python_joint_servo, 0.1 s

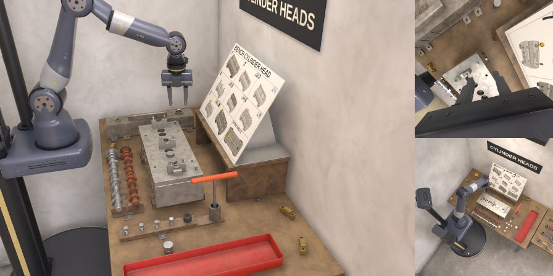R joints 7 31 81 0 68 -82, 517 -53 202, -1 0 -100, 97 -24 -1, 44. Torso joints 545. Base. Camera 290 -1362 793, 22 84 -49, 97 -26 -1
arm.servo_j([0.115, 0.544, 1.418, -0.001, 1.189, -1.439])
arm.gripper.move(0.044)
torso.move(0.545)
base.move(0.000, 0.000, 0.000)

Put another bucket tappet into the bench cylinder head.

arm.servo_j([0.018, 0.603, 1.312, 0.001, 1.227, -1.278])
